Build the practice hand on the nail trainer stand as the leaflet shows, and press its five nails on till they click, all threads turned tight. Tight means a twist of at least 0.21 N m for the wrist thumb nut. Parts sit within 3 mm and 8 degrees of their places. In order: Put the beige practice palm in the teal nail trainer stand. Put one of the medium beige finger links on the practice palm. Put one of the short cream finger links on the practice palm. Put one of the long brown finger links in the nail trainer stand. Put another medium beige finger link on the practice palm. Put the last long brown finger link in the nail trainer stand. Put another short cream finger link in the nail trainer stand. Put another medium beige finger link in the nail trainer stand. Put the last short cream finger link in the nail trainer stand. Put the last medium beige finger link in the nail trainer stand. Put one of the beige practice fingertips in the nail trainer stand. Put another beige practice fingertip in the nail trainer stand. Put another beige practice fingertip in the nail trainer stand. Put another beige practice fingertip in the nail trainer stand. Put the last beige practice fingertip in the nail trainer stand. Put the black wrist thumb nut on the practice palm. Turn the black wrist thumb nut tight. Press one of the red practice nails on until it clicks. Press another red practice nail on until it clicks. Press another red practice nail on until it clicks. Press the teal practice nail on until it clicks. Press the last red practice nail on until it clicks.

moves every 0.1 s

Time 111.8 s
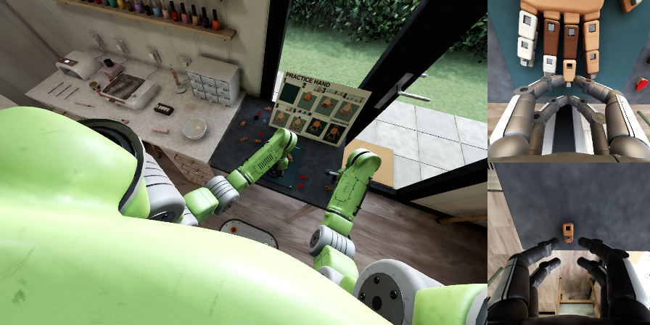C563 R610687311513599496533500594027t518479646i518522646m482522646r482478646e561633249 L537690332500599489594496465012t518514645i518486645m482495646r482504646e480628286

L498500501
L498500500
L499501499
hold
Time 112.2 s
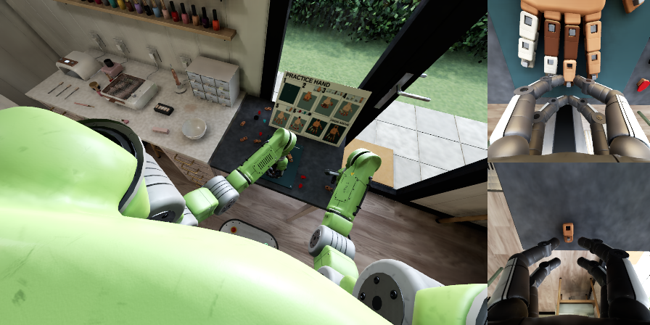C563 R610687311513599496533500594027t518479646i518522646m482522646r482478646e561633249 L537690332500599489593496465012t518514645i518486645m482495646r482504646e480628286

L500500499
hold
hold
hold
L500500499500499500500
